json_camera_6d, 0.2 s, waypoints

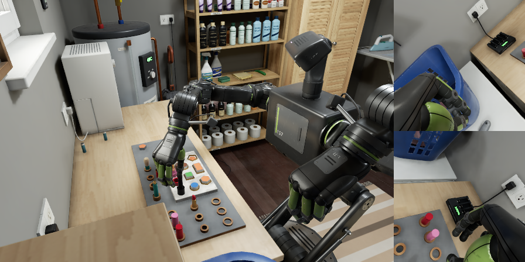R -65 141 797, 6 86 51, -53 46 -72, 27, tips 15 27 124, 23 69 125, 6 69 125, -10 40 66, -21 39 59. L 194 148 478, 3 88 48, 97 -14 19, 0, tips 15 -41 123, 24 -49 125, 6 -50 125, -10 -41 61, -22 -40 55. Camera 674, -3 -87 -49
{"right": {"position": [-0.065, 0.141, 0.797], "rotation": [0.848, 0.224, -0.480, -0.526, 0.460, -0.715], "gripper": 0.027, "thumb": [0.015, 0.027, 0.124], "index": [0.023, 0.069, 0.125], "middle": [0.006, 0.069, 0.125], "ring": [-0.010, 0.040, 0.066], "little": [-0.021, 0.039, 0.059]}, "left": {"position": [0.194, 0.148, 0.478], "rotation": [-0.231, -0.463, 0.856, 0.972, -0.140, 0.187], "gripper": 0.000, "thumb": [0.015, -0.041, 0.123], "index": [0.024, -0.049, 0.125], "middle": [0.006, -0.050, 0.125], "ring": [-0.010, -0.041, 0.061], "little": [-0.022, -0.040, 0.055]}}

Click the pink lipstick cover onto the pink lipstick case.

{"right": {"position": [-0.064, 0.186, 0.780], "rotation": [0.836, 0.239, -0.494, -0.547, 0.450, -0.706], "gripper": 0.029, "thumb": [0.015, 0.024, 0.125], "index": [0.024, 0.069, 0.125], "middle": [0.006, 0.069, 0.126], "ring": [-0.010, 0.040, 0.066], "little": [-0.021, 0.039, 0.059]}, "left": {"position": [0.194, 0.147, 0.479], "rotation": [-0.230, -0.462, 0.857, 0.973, -0.139, 0.186], "gripper": 0.000, "thumb": [0.016, -0.044, 0.123], "index": [0.023, -0.049, 0.124], "middle": [0.006, -0.049, 0.124], "ring": [-0.010, -0.041, 0.061], "little": [-0.021, -0.040, 0.055]}}
